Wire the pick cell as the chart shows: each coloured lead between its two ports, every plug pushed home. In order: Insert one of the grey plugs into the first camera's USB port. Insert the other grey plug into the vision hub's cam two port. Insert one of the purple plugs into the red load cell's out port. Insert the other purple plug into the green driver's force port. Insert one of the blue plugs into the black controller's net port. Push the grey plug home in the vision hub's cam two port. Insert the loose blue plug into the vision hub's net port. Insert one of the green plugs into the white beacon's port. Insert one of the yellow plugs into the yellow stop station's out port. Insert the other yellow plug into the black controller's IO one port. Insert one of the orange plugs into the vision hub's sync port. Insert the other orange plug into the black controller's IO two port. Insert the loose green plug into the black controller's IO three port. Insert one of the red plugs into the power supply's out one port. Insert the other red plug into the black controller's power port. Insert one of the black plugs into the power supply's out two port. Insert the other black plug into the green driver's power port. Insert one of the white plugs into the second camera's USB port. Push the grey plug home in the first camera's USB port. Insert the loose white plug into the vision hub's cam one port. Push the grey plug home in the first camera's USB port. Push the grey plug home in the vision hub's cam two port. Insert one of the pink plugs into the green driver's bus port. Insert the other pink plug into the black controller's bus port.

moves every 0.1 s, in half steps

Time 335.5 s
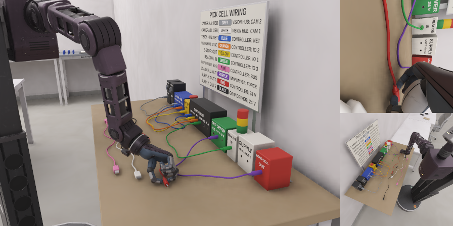C518 R492608418519572433596498526005t514525590i515550591m505536562r492534555l482532550e453509432

Rt501504499i501497499m500500499r500500499l501501499
Rt501507498i501494498m501500497r500500497l501500498
Rt501507497i501493497
Rt501506498m500500497l501500498
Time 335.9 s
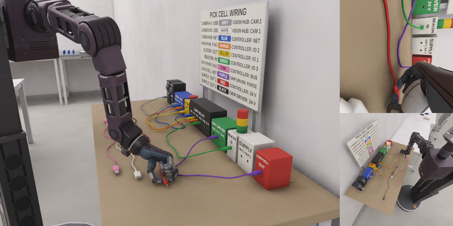C518 R492608417519572433596499526002t514528589i515549590m506536559r492534553l483533548e453509432

Rm500500497r500500498l501500498
Rr500500498
Ri501493498m500500497r500500498l500500498
Rr500500498l500500498
R497490503t502508497i502491496m500500498r500500498
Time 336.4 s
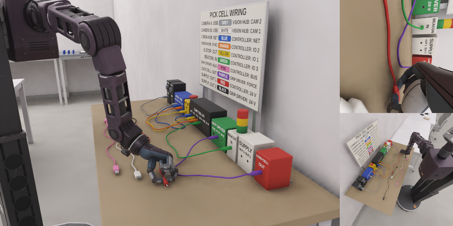C518 R492608417519572433596499526002t514529589i515549591m505536555r492534550l483533545e453509432

R496464502t502509496i502490495m500501498r500500498l500500498
R495438504498492501500t501510496i502489495
R491424513498478501500t501507497i501493497r499501498l500501499
R486430522500462500500t501509496i501492496m500501499
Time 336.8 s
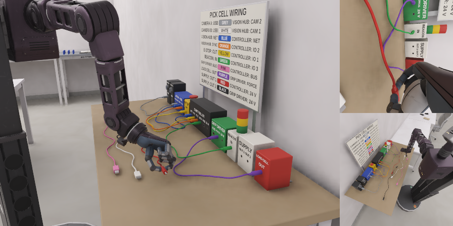C518 R491597419524572435594500535002t515528590i516548592m505537553r492534548l482533544e452500430

R483448525500450500500t501510495i501491494
R482468528500442500500t501511495i501490494r500501499l500501499
R482478528500438500500
R482484528500440500500r500501499
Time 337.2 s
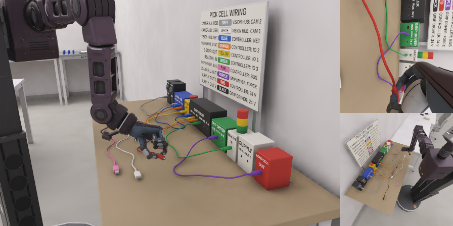C518 R488590424547571448575500566002t515528590i515548591m505538553r492535547l482534543e451491429

R482488528500440500500r500501500l500501500
R482496528500438500500
R482500528500438500500
R484506527500440500500
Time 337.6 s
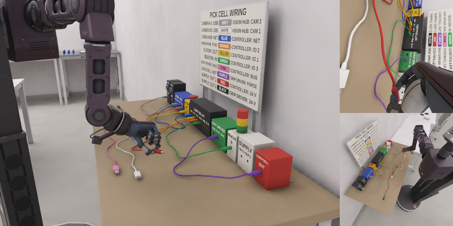C518 R486589430563571470543500590002t515528590i515548591m505538553r492536547l482535543e451490428

R484510527500440500500
R485512524501446502500
R487512519501456502500
R491508515500472500500t501509495i502491495
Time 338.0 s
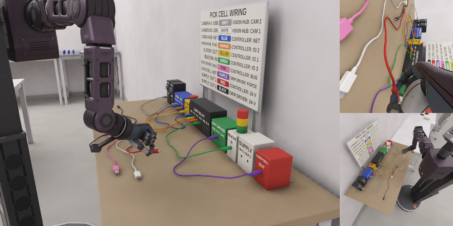C518 R483592434569572492511500599002t515528590i515548592m505538553r492536547l482535543e451493428

R495504509500486500500t500506497i501494497
Rt500505498i500496498
hold
R501498502
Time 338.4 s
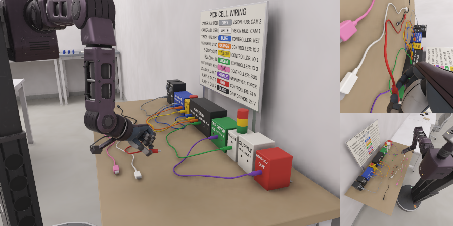C518 R483592435569572495508500600003t514528590i515549592m505538553r492536547l482535543e451494429

Ri501495497
hold
B499497503
B496490512
B492478524
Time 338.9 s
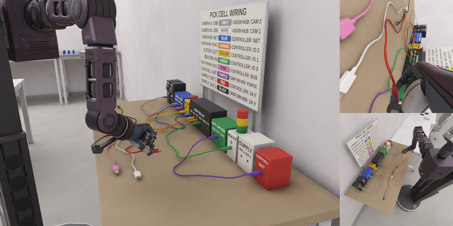C518 R484592435570572495507500600003t514528590i515548592m505538553r492536547l482535543e452494428

B487466537
B484457547
B482451554
B481446559
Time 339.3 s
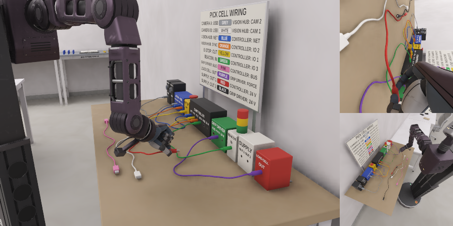C518 R499592434569572504494499600003t514528590i515548592m505538553r492536547l482535543e468494424

B481446560
B482448558
B484453552
B486461543
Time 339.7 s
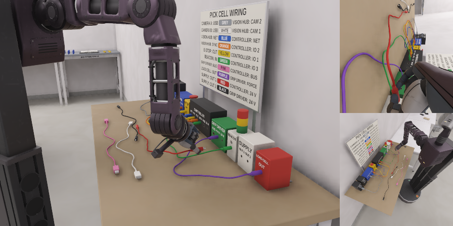C518 R518592437568572516478499598003t514528590i515548592m505538553r492536547l482535543e489494422

B489471531
B493482519
hold
hold
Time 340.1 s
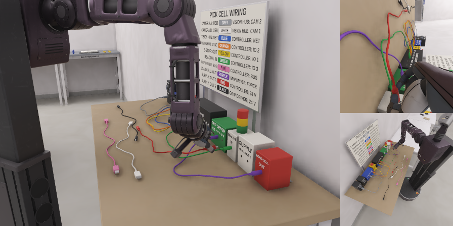C518 R525592439567572520472499596003t514528590i515548592m505538553r492536547l482535543e497494421

hold
hold
hold
hold
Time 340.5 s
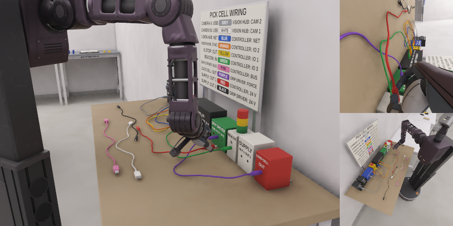C518 R525592439567572520472500596003t514528590i515548592m505538553r492536547l482535543e497494422

hold
hold
R510504498498500501500
R524512489499500503500
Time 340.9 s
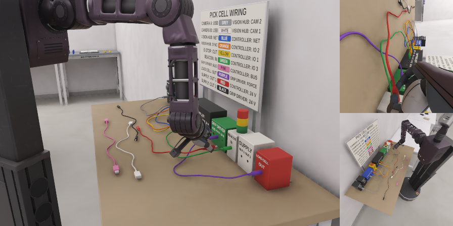C518 R525592439567572520472500596003t514528590i515548592m505538553r492536547l482535543e497494422

R538522483498498505500
R544526480498498505500
R540524482498498505500
R531516486497500503500
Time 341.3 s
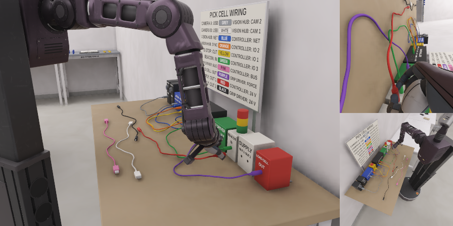C518 R533597435564574520471499596003t514528590i515548592m505538553r492536547l482535543e497501422

R516508493
hold
hold
hold
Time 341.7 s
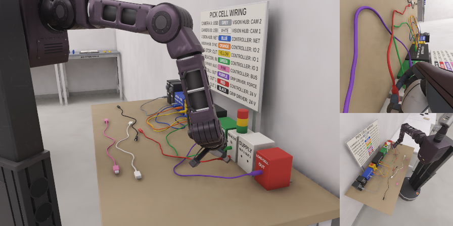C518 R536598434563575519471500596003t514528590i515548592m505538553r492536547l482535543e497503422

R506500504
R514502507
R519502509
R519500509
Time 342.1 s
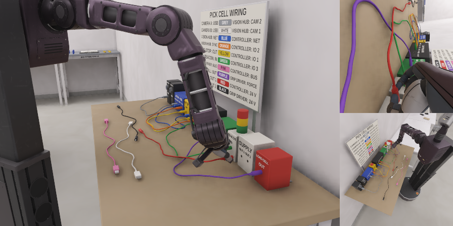C518 R538599435563575519471500596003t514528590i515548592m505538553r492536547l482535543e497504422

R521500508501502497500
R519502509
R514502507
R510500507
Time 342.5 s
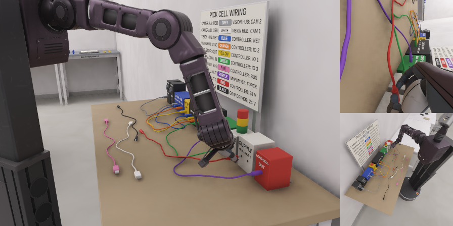C518 R542599436564574519472500596003t514528590i515548592m505538553r492536547l482535543e496506423

R508498503
R506498504
R506498504
R507498506
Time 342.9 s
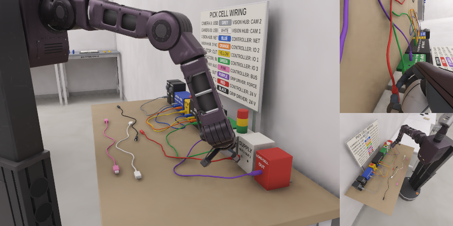C518 R543599436564574519472500596003t514528590i515548591m505538553r492536547l482535543e496507423

hold
Rt500506497i501494497
Rt500507497i501493497
Rt500508496i501492496
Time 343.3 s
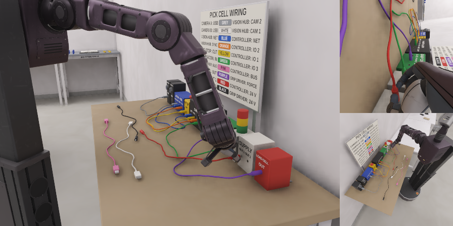C518 R544599436564574519472500596003t514528590i515548591m505538553r492536547l482535543e496507423

Rt501509495i502491495
R503500503t501513494i502488493
R506500504500498500500t501513493
R507500506i502487492
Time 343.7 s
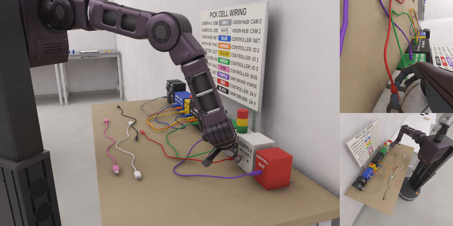C518 R544599436564574519471500596002t515528590i519548591m505538553r492536547l482535543e496507423

R509498509500496500500t501514493
R509498509
hold
hold
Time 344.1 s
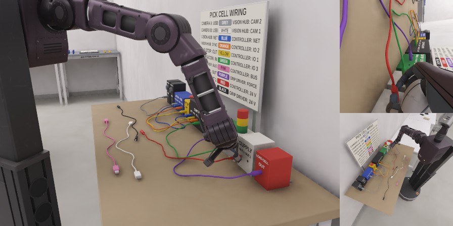C518 R544599437563575520470500595003t515528590i515548591m505538553r492536547l482535543e496508423

hold
R503498503
R501498502500502500500t500511495i502490495
Rt500504498i501496498
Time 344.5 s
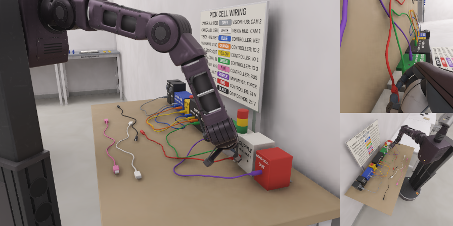C518 R544599437563575520470500595003t515528590i515548591m505538553r492536547l482535543e496508423

R501498502500502500500t500499500i500501500
Rt500497500i499503500
Rt500496500i499503500
hold
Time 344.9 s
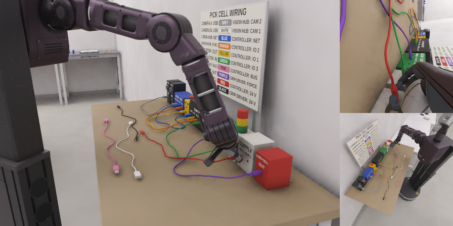C518 R545599436564575520471500596007t515525590i515551591m505538553r492536547l482535543e496507423

R496500502t500499500i500502500m500499502r500500501l500500501
R491500500497502512500t500501500i500502500m500499505r500498503l500498502
R484500498493504523500t499501500m500498506r500498505l501498505
R488498499492504521500m500499506r500499503l500499503
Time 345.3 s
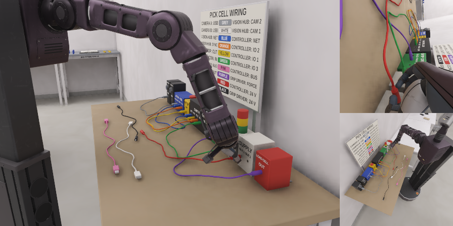C518 R543599436557581517472500596007t515525590i515553591m505536558r492534551l482533546e497506423

Rm500500505r500500502
Rr500500502l500500501
hold
hold
R492500501r500500502l500500501
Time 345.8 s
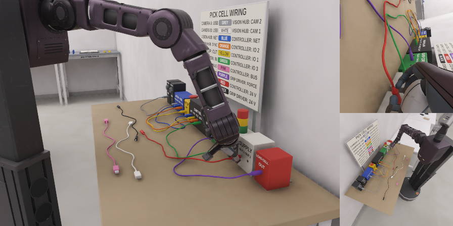C518 R543599436555582516473500596007t515525590i515553591m505537562r492534553l482533548e497505423

R487500499l500500501
R484498498r500500502l500500501
R484498498
R488498499l501500501
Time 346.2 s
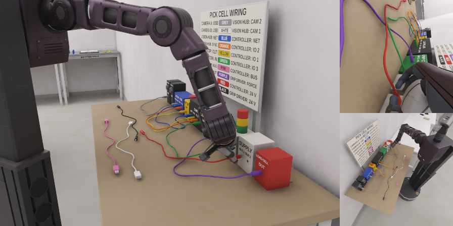C518 R540599435555582516473500596007t515525590i515553591m505537562r492534555l481533549e497504423

Rl501499501
hold
Rt500505500i500495500
hold
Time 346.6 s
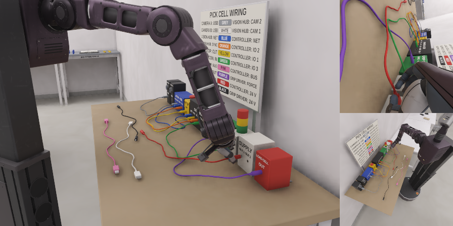C518 R540599435555582516473500596004t515527590i515551592m505537562r492534555l482532550e497504423

hold
Rt500502500i500498500
Rt500502500
Rt500499499i500498499
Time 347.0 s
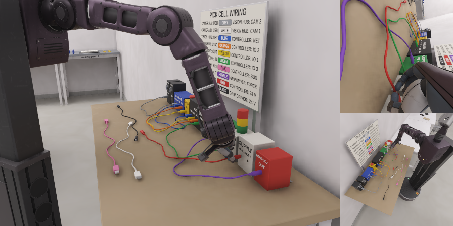C518 R540599435555582516473500596000t515531590i515548592m505537562r492534555l482532550e497504423

Rt501506497i502492496m500500499r500500498l500501499
Rt500502499i500498499m500500501r500499500l500501500
Rt501507497i501495497m500500498r500500498l500500499
Rt500504499i500498499m500500497r500500497l500500498
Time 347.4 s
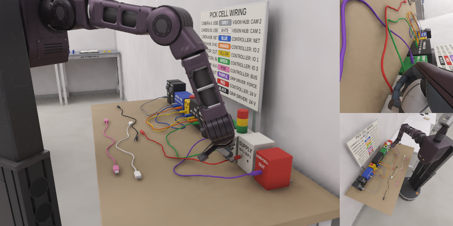C518 R540599435555582516473500596000t515534588i516544589m506537561r492534554l482533549e497504423

R499498503
R502498504t500499501i500501501m500500497l501500498
R506498504m500500497r500500498l500500498
R509500505t500497502i499503502m500500502r500500502l500500501
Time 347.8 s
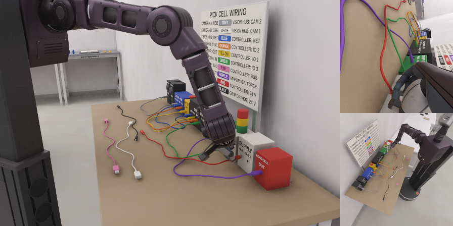C518 R541599435555582516473500596000t515534589i516545590m506537557r492534551l482533546e497504423

R509500505m500500505l500500503
R509500505t499497502r500499503
R510500507t499497502m500500502r500500502
R510502507t499497502m500500501l500500501
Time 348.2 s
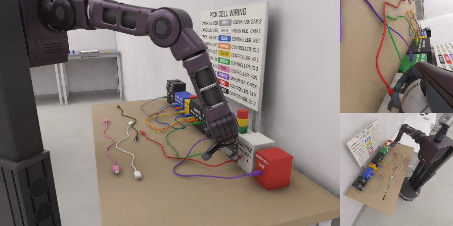C518 R542599436555582516473500596000t515531590i515548592m506537562r492533555l482533550e497505423

R510502507
R509502505r500500501
R509500505
Rt500501500
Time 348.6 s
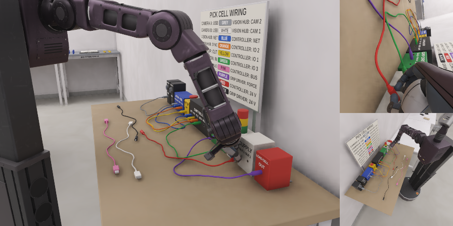C518 R544599436555582516473500596001t514529592i515548592m506537562r492533555l482533550e497506423

Rt500502500
Rt500503499
hold
Rt500504499
Rt500496499i499506500
Rt500495499i499507500
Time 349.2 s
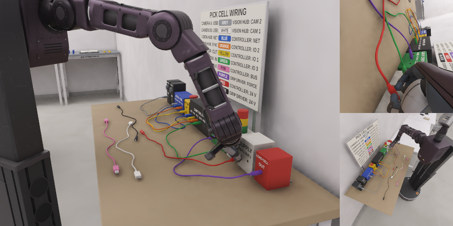C518 R544599436555582516473500596003t514528591i515551592m506537562r492533556l482533550e497506423

Rt500494499i499507500
R499498503t500497499i500502499
R494490501
R483476497i500499500
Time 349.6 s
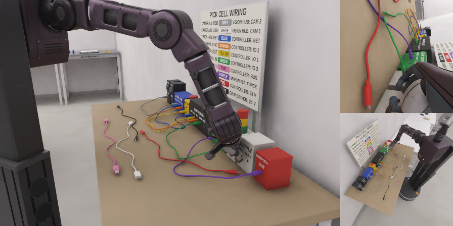C518 R544598436555582516473500596009t514524590i515555591m506537562r492533556l482533550e497506423

R468458492
R456444489
R456440489
R463450490
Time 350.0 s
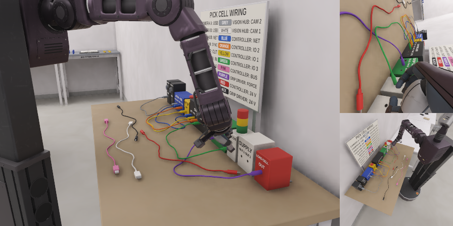C518 R537589434556582515473500596009t514524590i515555592m506537562r492533556l482533550e497493422

R475468494
R488484499
hold
hold
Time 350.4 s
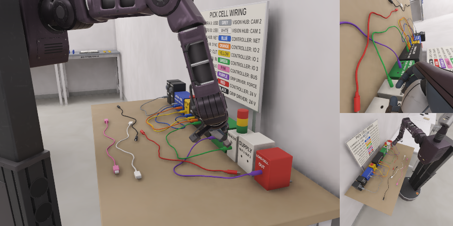C518 R535586433555582515473500596009t514524590i515555592m506537562r492533556l482533550e497488422

hold
R495504502501512497500t500499501i500502500
R489510500503524492500
R483518501504536489500
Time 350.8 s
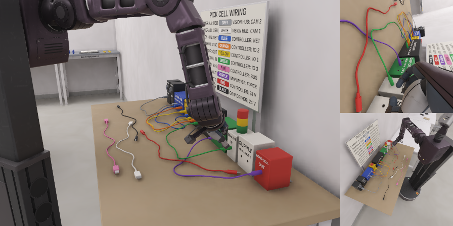C518 R534587433559580511482500598010t514523591i514556592m506537562r492533556l482533550e497488421

R480526500502544486500t500499500
R480536500500550485500
R480542500498550486500
R483540501497542488500
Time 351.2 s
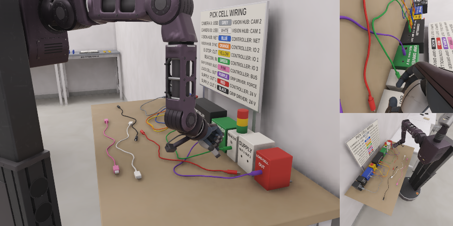C518 R531594432566574492513499599011t514523591i514557592m506537562r492533556l482533550e497493421

R487532499496532491500
R493518499498518495500
hold
hold
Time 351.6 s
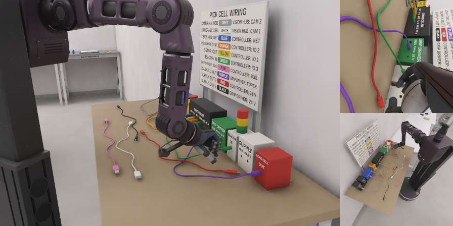C518 R530597431567572483524500597011t514523591i514557592m506537562r492533556l482533550e497497422

hold
R509508500
R519520498500502500500
R528532494
R532538492
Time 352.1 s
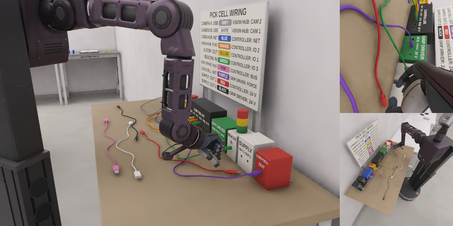C518 R533600431567572483525500597011t514523591i514557592m506537562r492533556l482533550e497501422

R530534493
R523526496499502498500
R516518497
R513514499
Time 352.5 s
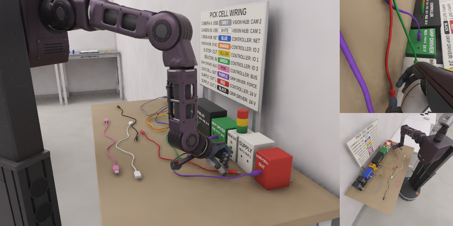C518 R538606429567572482526500597011t514523591i514557592m506537562r492533556l482533550e496507423

R510512498
R510510498
R506508499
hold
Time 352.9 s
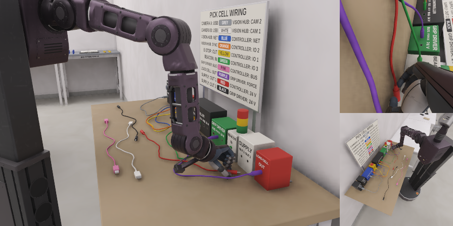C518 R540608429568572482526500597011t514523590i514556591m506537562r492533556l482533550e496510424

hold
Rt501504501i500496501
hold
hold
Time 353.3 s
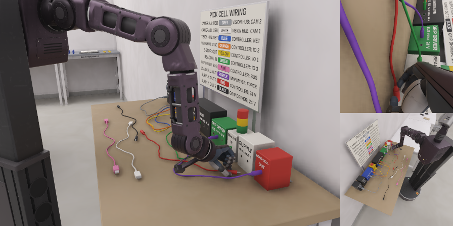C518 R540608429568571483526499597008t513525591i515554591m506537562r492533556l482533550e496510424

Rt501503500i500495500
hold
Ri500495500
Rt501497500i501495500
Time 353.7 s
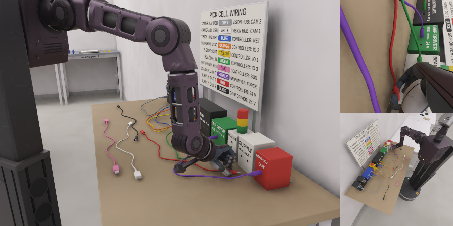C518 R540608429568571483526499597004t514528590i515551591m506537562r492533556l482533550e496510424

Rt501496500
Ri501495500
hold
Ri500496501
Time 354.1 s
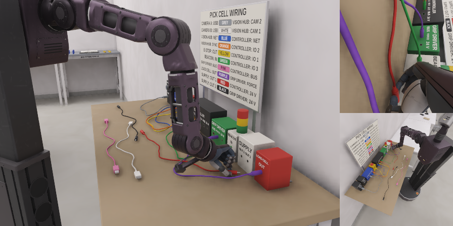C518 R540608429568571483526499597005t514524590i516548591m506537562r492533556l482533550e496510424

Ri500496501
Rt500502499i500498499
Rt501506498i501496497m500500498r500500498l500500498
Rt501508497i501494496m500500497
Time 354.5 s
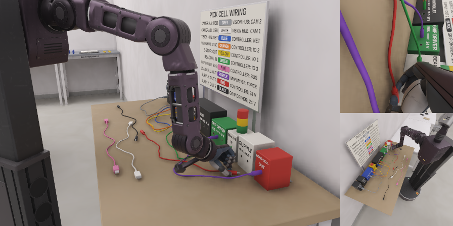C518 R540608429568571483526499597004t514525590i516547590m506537562r492533555l482533550e496510424

Rr500500497l501500498
Ri501494498m500500497l501501498
Rt501506498i501493498m500500497r500500498
Rr500500498l500500498
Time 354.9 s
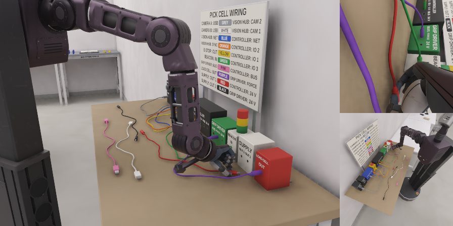C518 R540608429568571482526499597003t514527590i516547591m506537558r492533552l483534547e496510424

Rm500500497r500500498l500500498
R493494499t501509496i502491495r500500498
R485472496i502490495m500500497r500500498l500500498
R475444498498494501500t501511495i502489494r500501498
